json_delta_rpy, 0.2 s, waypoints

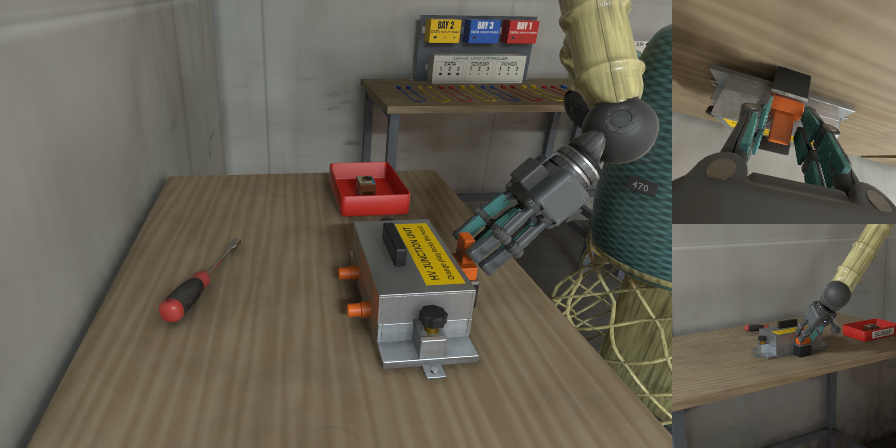R 670 78 86, 67 -22 -71, 32 95 0, 40. Base. Camera 1116 522 409, -40 -80 -44, -90 44 2

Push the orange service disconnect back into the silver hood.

{"arm": {"position": {"x": 0.0, "y": 0.0, "z": -0.1}, "rotation": {"roll": 0.1, "pitch": 0.1, "yaw": 0.0}, "grip": 0.37}}
